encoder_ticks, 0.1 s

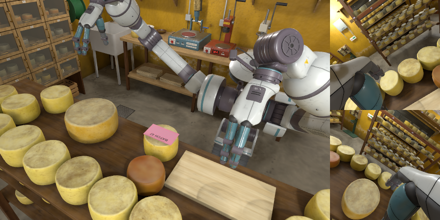R joints 37 120 33 73 115 -94 0, 531 -626 351, 0 0 -100, 100 0 0, 119, tips 21 -14 152, 30 130 154, 6 130 155. L joints 155 27 -74 80 84 -103 52, 742 61 295, 0 0 -100, -100 0 0, 119, tips 22 14 152, 30 -130 154, 6 -130 154. Torso joints 372. Camera 1208 92 694, -72 -38 -58, -49 87 4
2464,3410,2420,2882,3353,977,2052,119,21,-14,152,30,130,154,6,130,155,3808,2358,1202,2961,3005,877,2639,119,22,14,152,30,-130,154,6,-130,154,372

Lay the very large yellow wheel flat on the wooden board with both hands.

2464,3410,2420,2882,3353,977,2053,119,21,-14,152,30,130,154,6,130,155,3808,2357,1202,2961,3005,876,2639,105,81,-37,145,33,-153,142,6,-150,150,372
